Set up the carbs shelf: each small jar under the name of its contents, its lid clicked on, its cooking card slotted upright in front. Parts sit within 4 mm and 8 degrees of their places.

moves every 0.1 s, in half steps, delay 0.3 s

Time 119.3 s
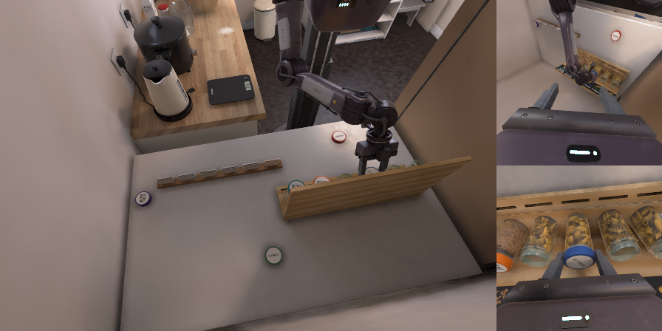C560 R596683340508588454599500517058e535648431 L608583419460576450582554517080e704552475

R497496503
hold
hold
hold
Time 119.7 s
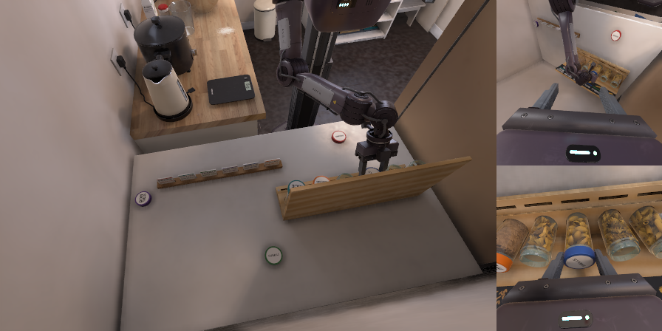C560 R596684340508588454599500517058e535648431 L608583419460576450582555517080e704552475

hold
R498498502500500500518
hold
hold
hold
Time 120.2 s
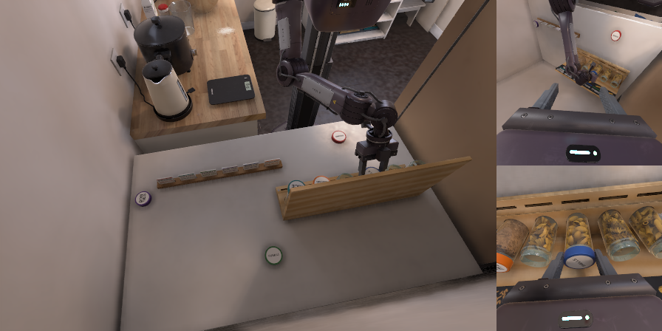C560 R596684340508588454599500517058e535648431 L608583419460576450582554517080e704552475

hold
hold
hold
hold
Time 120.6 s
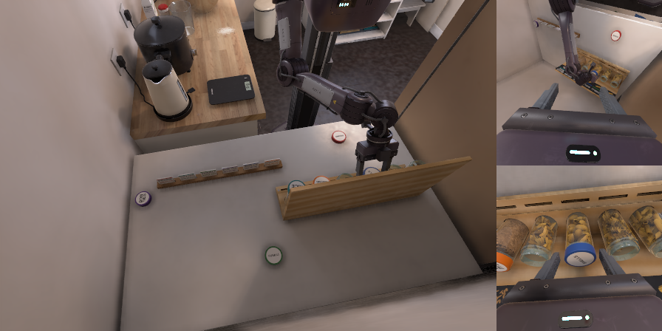C560 R596683340508588454599500517076e535648431 L608583419460576450582555517080e704552475

hold
hold
hold
hold
